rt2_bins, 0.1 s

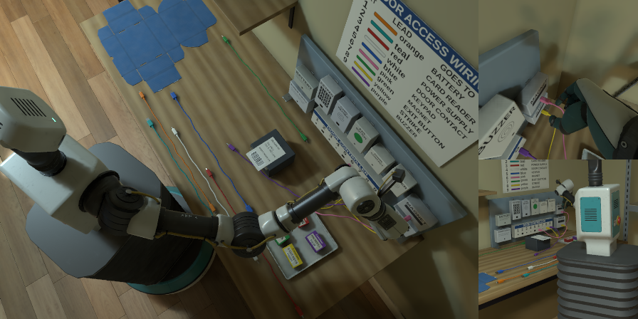R 470 -752 199, 45 -8 -89, -26 -96 -5, 12, tips 15 27 124, 15 66 125, 7 43 74, -10 40 65, -22 39 59. Base. Camera 68 -573 1216, 26 25 -93, 61 -79 -5

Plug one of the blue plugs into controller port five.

0 126 136 129 129 140 143 222 128 128 128 128 128 128 128 128 128 128 128 128 128 128 128 128 128 128
